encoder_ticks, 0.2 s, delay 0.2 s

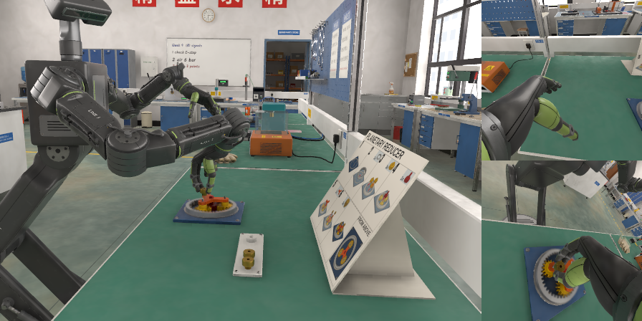R joints 55 42 -50 87 102 -104 -89, 425 -208 88, 0 0 -100, -64 77 0, 19, tips 15 29 124, 24 62 125, 6 64 125, -10 43 56, -22 42 51. L joints 22 69 0 127 74 -73 62, 438 273 254, 12 -53 -84, -98 -22 -1, 96, tips 15 12 123, 21 -106 124, 4 -106 125, -13 -107 122, -28 -104 102. Torso joints 404. Base. Camera 399 -1332 399, 11 97 -20, 99 -11 2
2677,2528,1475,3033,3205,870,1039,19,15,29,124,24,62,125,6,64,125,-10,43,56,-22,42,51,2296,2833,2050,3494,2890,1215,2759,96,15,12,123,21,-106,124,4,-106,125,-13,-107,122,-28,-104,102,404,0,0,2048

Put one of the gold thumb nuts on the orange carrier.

2698,2518,1434,3027,3213,867,1007,3,14,41,121,23,58,124,6,57,123,-10,43,56,-21,42,51,2295,2833,2050,3494,2890,1215,2759,96,15,12,123,21,-106,124,4,-106,125,-13,-107,122,-28,-104,102,404,0,0,2048
